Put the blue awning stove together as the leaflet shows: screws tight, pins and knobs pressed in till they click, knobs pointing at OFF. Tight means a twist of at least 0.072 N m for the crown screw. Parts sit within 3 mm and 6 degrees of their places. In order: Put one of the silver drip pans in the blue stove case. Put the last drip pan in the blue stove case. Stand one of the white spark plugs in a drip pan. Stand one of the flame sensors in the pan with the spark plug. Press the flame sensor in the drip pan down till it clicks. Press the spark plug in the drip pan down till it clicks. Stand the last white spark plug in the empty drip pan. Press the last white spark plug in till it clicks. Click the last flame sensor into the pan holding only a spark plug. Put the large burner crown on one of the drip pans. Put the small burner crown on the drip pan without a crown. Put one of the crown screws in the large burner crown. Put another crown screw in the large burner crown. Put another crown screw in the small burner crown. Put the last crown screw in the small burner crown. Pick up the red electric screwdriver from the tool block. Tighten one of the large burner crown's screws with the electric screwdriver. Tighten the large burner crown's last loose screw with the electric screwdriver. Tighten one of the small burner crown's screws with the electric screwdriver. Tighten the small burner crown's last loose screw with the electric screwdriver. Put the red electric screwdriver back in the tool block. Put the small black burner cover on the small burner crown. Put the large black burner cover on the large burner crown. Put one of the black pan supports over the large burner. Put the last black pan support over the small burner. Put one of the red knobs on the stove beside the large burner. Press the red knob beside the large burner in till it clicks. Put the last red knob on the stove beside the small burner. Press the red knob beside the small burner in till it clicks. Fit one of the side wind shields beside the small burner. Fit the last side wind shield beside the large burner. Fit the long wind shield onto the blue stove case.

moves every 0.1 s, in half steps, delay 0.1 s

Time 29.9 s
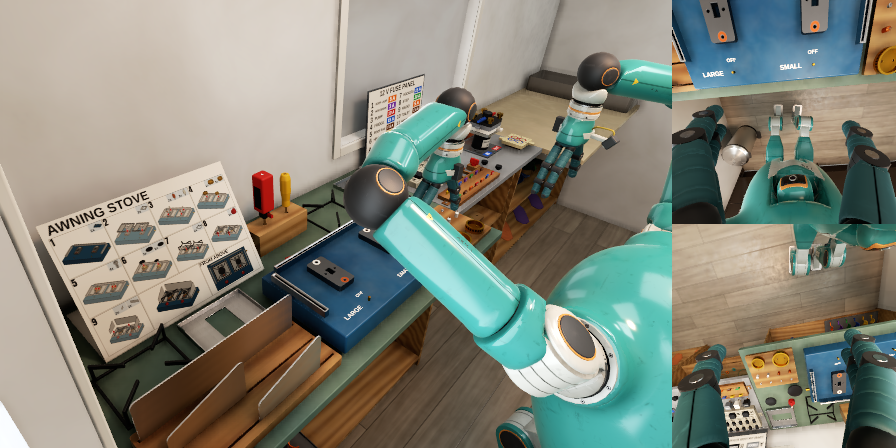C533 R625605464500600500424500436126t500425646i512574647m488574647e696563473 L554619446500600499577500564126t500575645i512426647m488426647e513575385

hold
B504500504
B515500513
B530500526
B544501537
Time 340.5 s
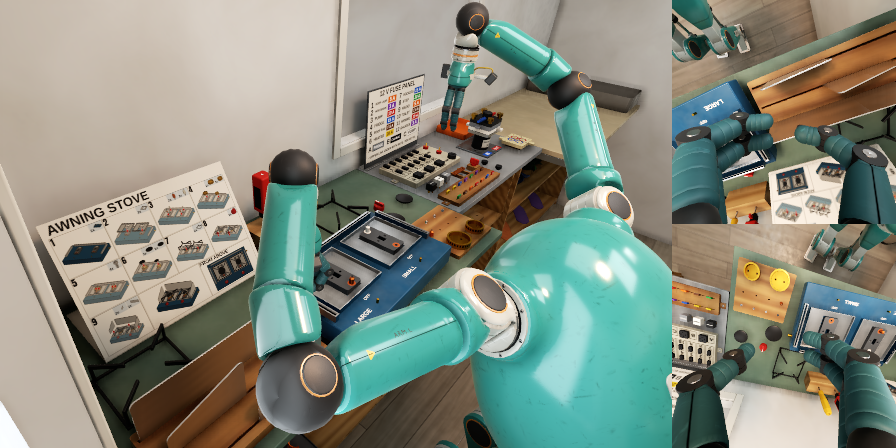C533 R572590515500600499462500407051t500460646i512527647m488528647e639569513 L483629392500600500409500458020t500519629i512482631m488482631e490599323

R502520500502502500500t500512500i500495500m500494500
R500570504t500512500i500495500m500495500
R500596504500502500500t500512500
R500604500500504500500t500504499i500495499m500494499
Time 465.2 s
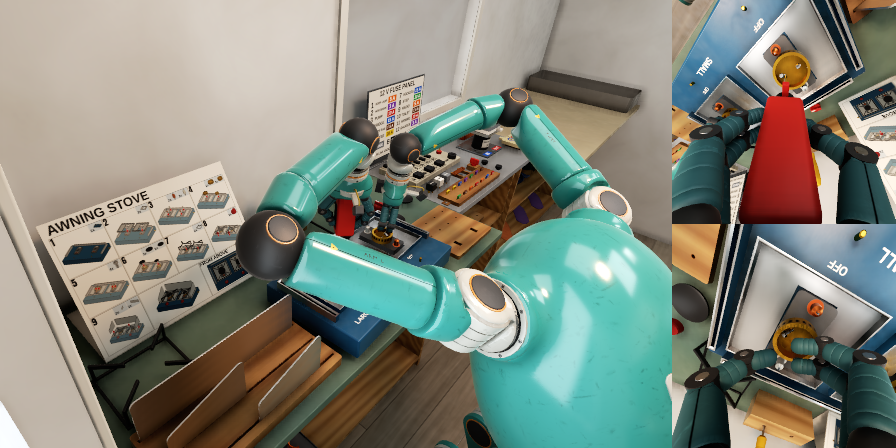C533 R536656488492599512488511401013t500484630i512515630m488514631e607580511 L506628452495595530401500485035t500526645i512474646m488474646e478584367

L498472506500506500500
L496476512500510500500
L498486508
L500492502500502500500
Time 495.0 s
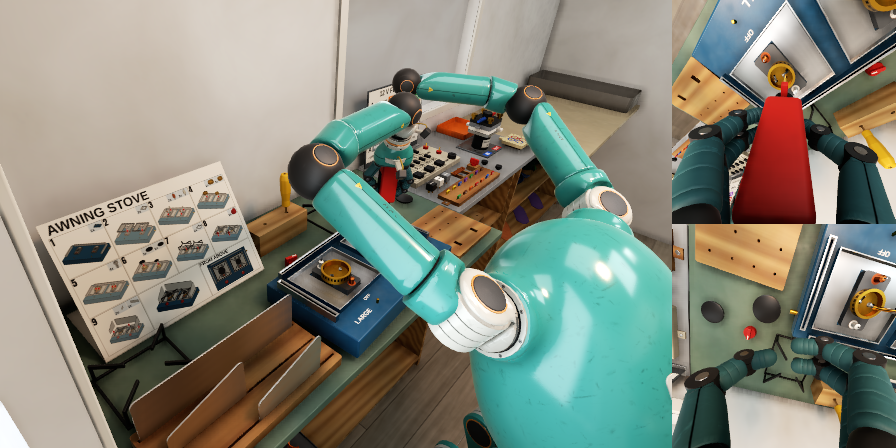C533 R542632526500600500466500406013t500484630i512515630m488514631e617579515 L533627488497596529401500489035t500524644i512472646m488472646e491578410

L502492500
L502488500
L506482506
L510478510
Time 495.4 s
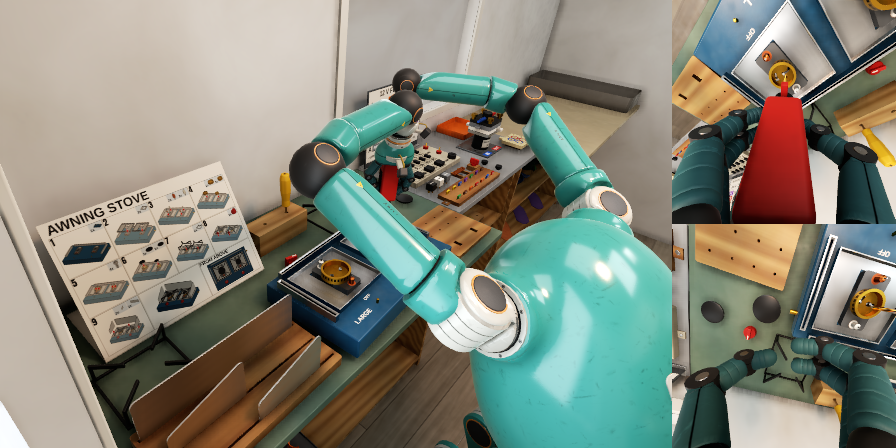C533 R542632526500600500466500406013t500484630i512515630m488514631e617579515 L534626488497596529401500489035t500524644i512472646m488472646e491578410

L508484508
hold
hold
hold
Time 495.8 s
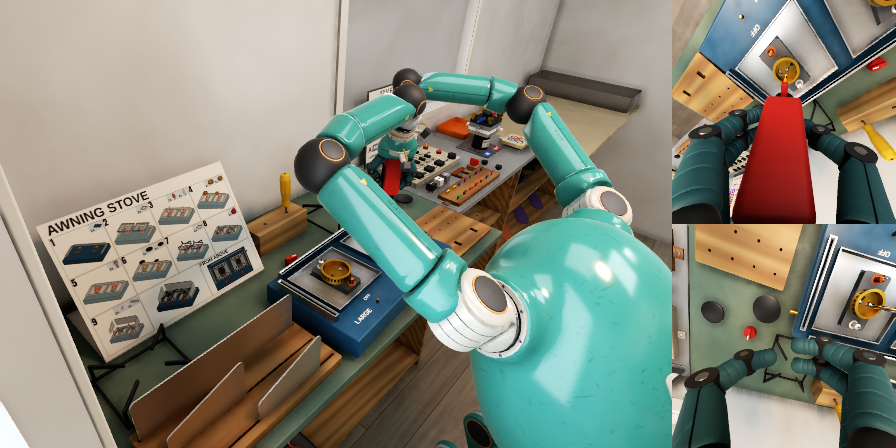C533 R542632526500600500466500406013t500484630i512515630m488514631e617579515 L535623490497596529401500489035t500524644i512472646m488472646e493577412

hold
L502508502
L504516502e502500504
L504518500e500500502
L502514498e498502500
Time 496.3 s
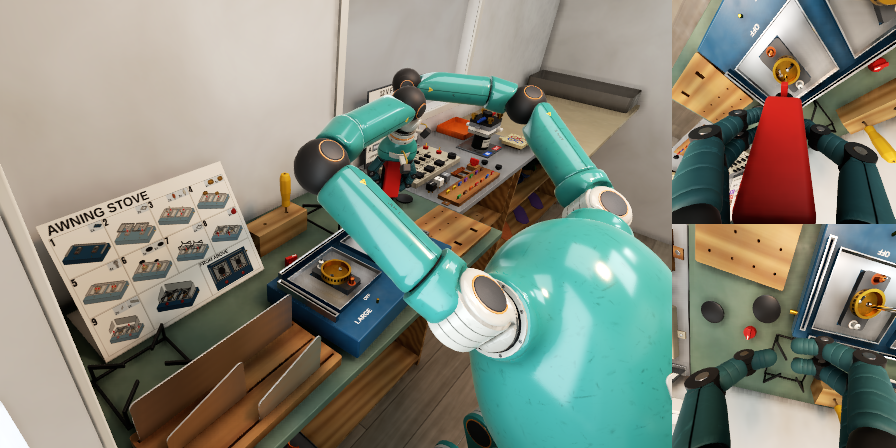C533 R542632526500600500466500406013t500484630i512515630m488514631e617579515 L535625490497596529401500489035t500524644i512472646m488472646e493577412

hold
L496502496
hold
L498498496
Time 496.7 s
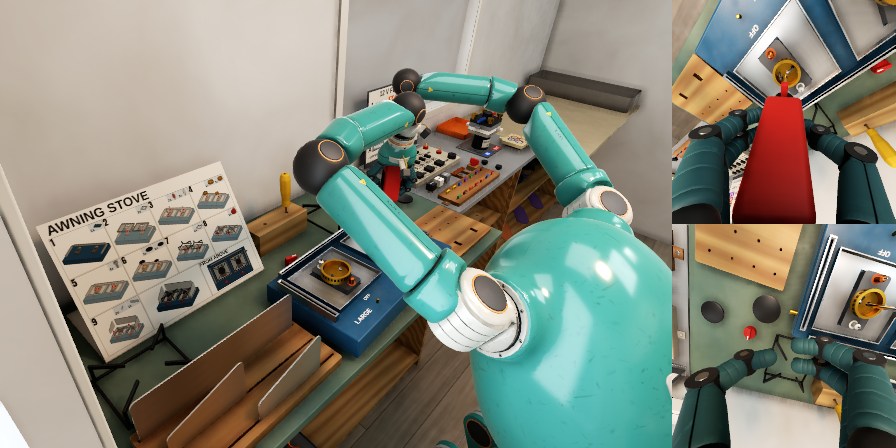C533 R542632526500600500466500406013t500484630i512515630m488514631e617579515 L535627489497596529401500489035t500524644i512472646m488472646e493577412

L498498496
L498498496
L498498496
L498496496
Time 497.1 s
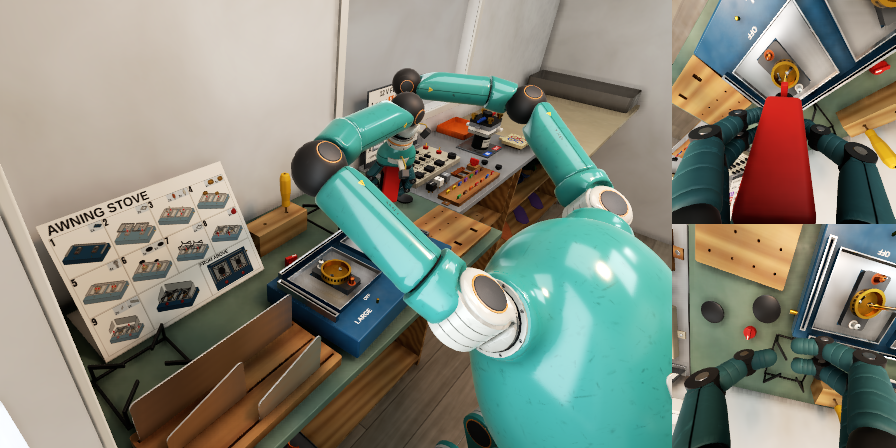C533 R542632526500600500466500406013t500484630i512515630m488514631e617579515 L535627489497596529401500489035t500524644i512472646m488472646e492577411

L498496496
L498496496
L498496498
L498496498
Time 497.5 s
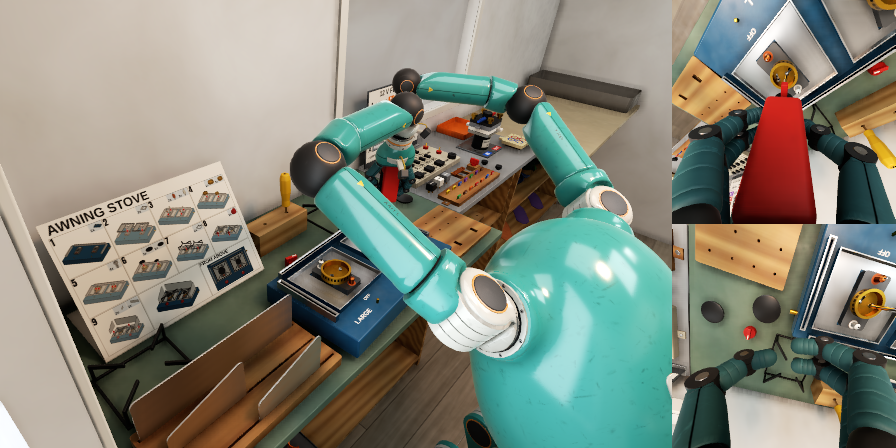C533 R542632526500600500466500406013t500484630i512515630m488514631e617579515 L534627488497596529401500489035t500524644i512472646m488472646e492577410

L498496496
L498498494
L496498496t500466484i500532487
L496498496
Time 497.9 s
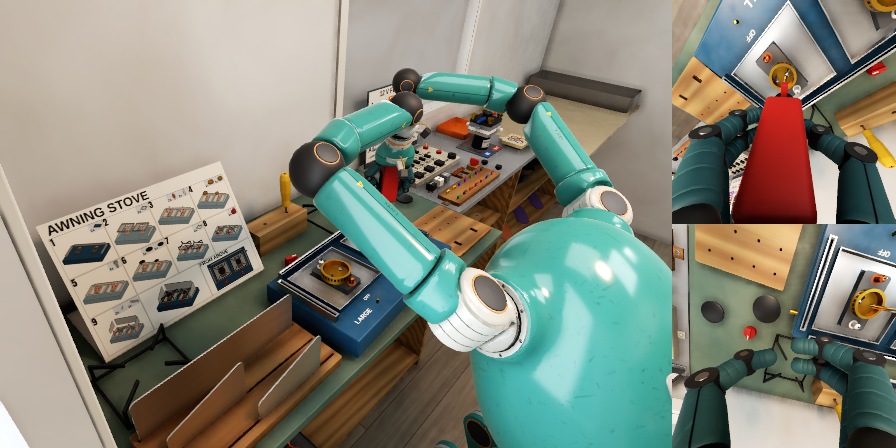C533 R542632526500600500466500406013t500484630i512515630m488514631e617579515 L534627487497596529401500489035t500524644i512472646m488472646e491577409

hold
L498500496
L496500496
L496498496
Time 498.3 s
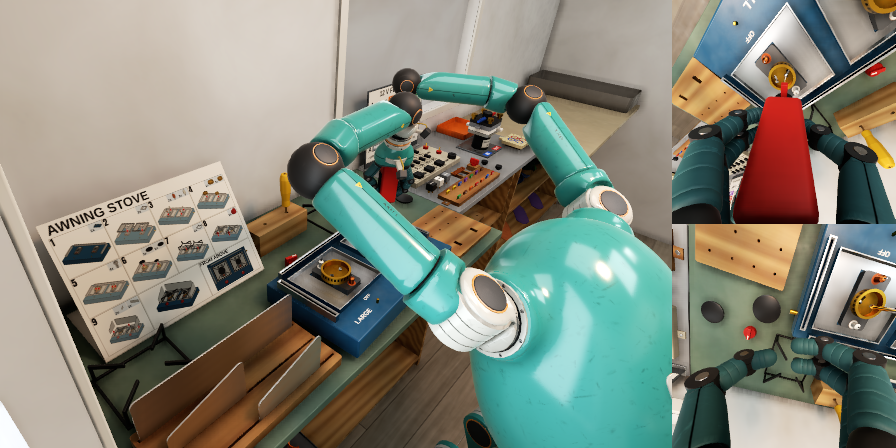C533 R542632526500600500466500406013t500484630i512515630m488514631e617579515 L533626487498596529401501489035t500524644i512472646m488472646e491577409

L496498496
L498500494
L500500496
L502500500
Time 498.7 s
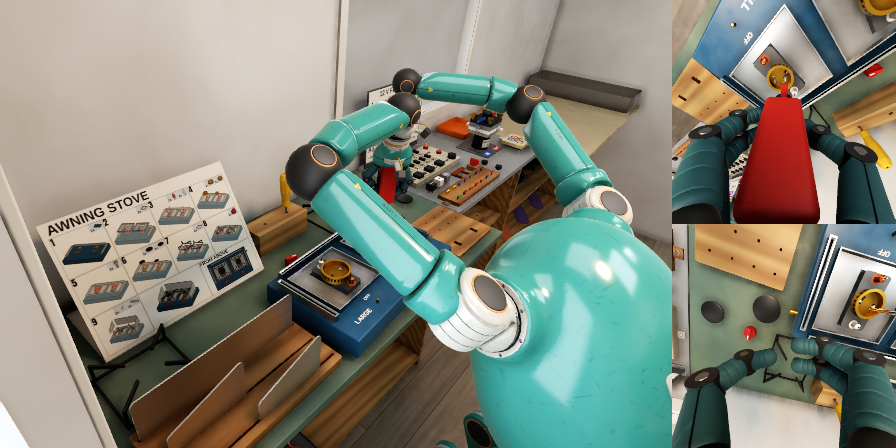C533 R542632526500600500466500406013t500484630i512515630m488514631e617579515 L532627486497595530401501489035t500525644i512472646m488472646e490578408

hold
hold
hold
L500498500500500500500
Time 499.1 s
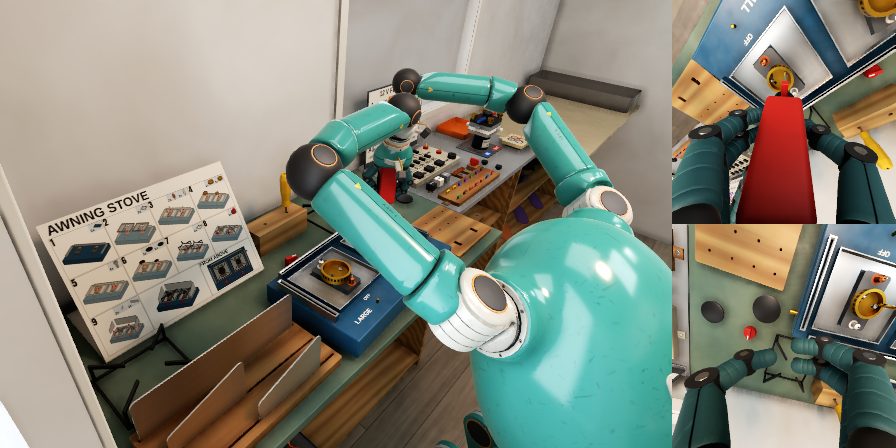C533 R542632526500600500466500406013t500484630i512515630m488514631e617579515 L533627486497596529401500489035t500525644i512473646m488472646e490578408

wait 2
L500494494506500500500
L500488490510500500500
L498484498508500500500
L498484508504500500500
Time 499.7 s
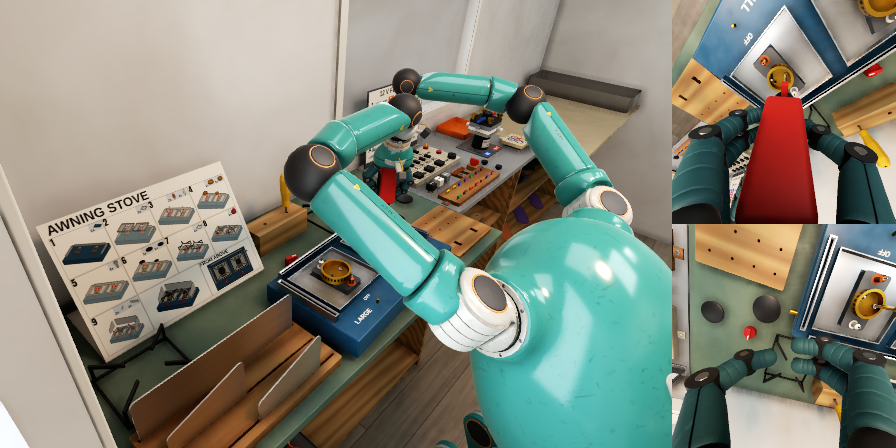C533 R542632526500600500466500406013t500484630i512515630m488514631e617579515 L532626485497595532401501489035t500525644i512473646m488472646e489577406

L498490510
hold
hold
hold
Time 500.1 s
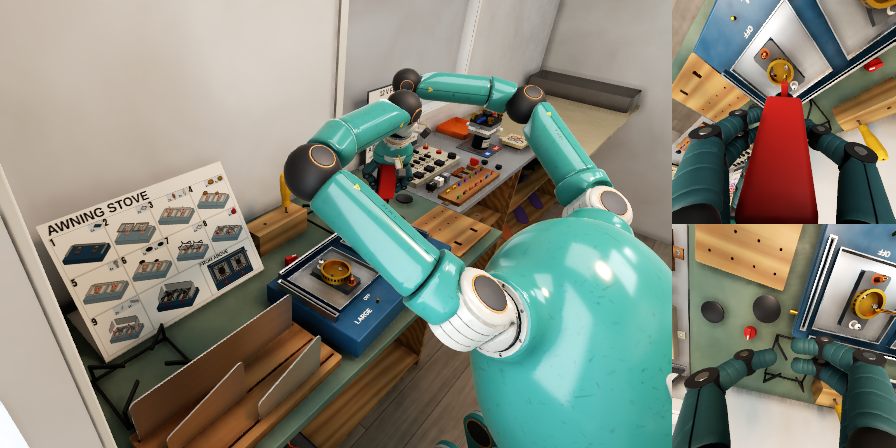C533 R542632526500600500466500406013t500484630i512515630m488514631e617579515 L532624486497594534401501489035t500525644i512473646m488472646e490577406

hold
L500504498496500500500
L500510496492500500500
L500510498
L500506500
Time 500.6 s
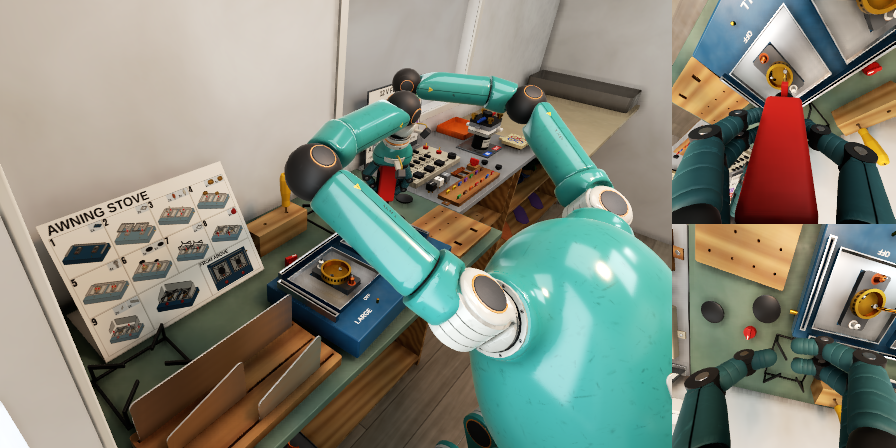C533 R542632526500600500466500406013t500484630i512515630m488514631e617579515 L532625486497595530401500489035t500525644i512473646m488472646e490577407

L500506498
L500506498
L500502500
hold
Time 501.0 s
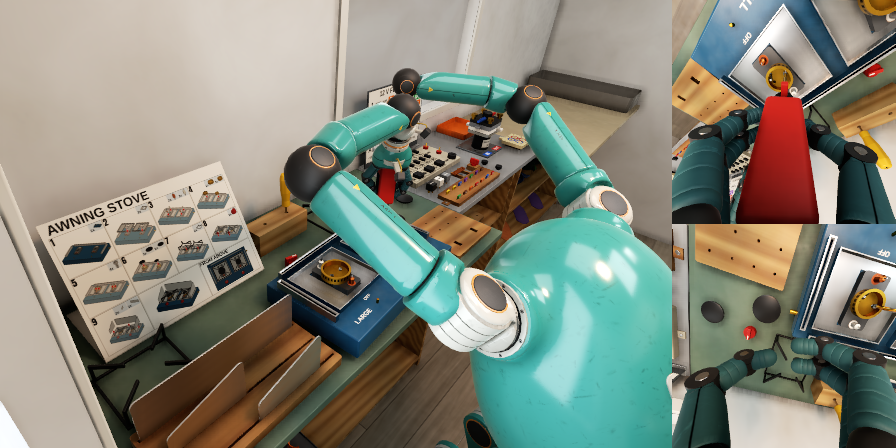C533 R542632526500600500466500406013t500484630i512515630m488514631e617579515 L532627486497595530401501489035t500525644i512473646m488472646e490578407

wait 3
L500506500
L500512502
L498518502498500500500
L498522500
hold
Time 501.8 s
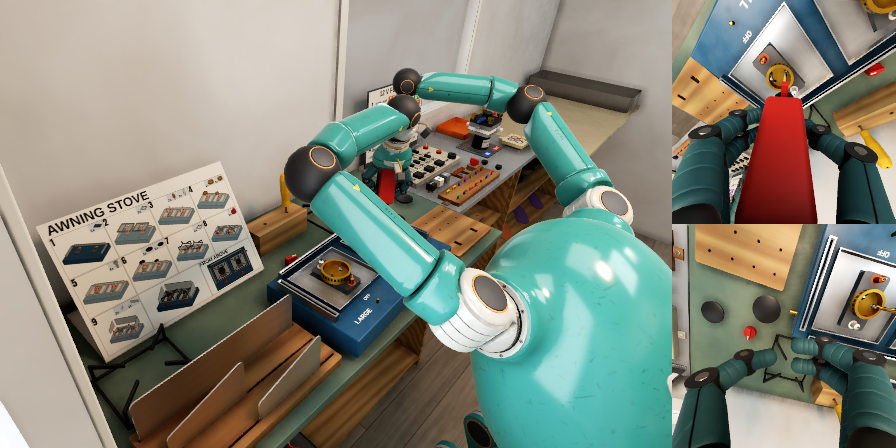C533 R542632526500600500466500406013t500484630i512515630m488514631e617579515 L532627486497595531401501489035t500525644i512473646m488472646e489578408

Lt500465482i500530489
L498522500
hold
hold
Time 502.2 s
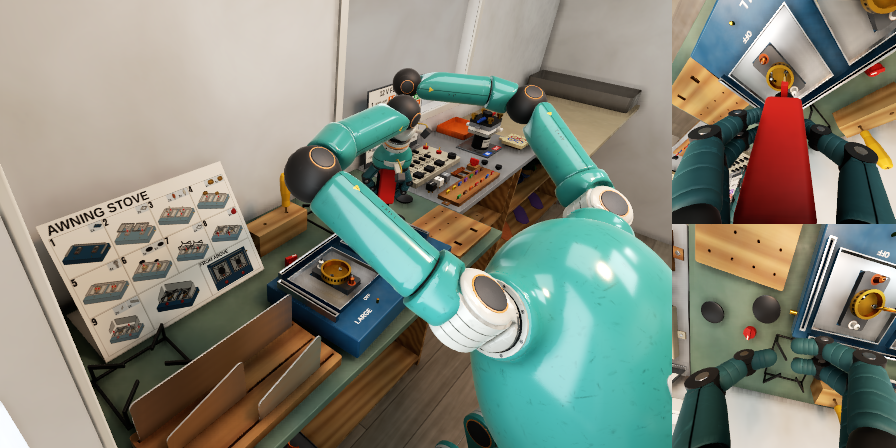C533 R542632526500600500466500406013t500484630i512515630m488514631e617579515 L532627486497595531401501489035t500524644i512472646m488472646e489578408

hold
L496522500
hold
hold
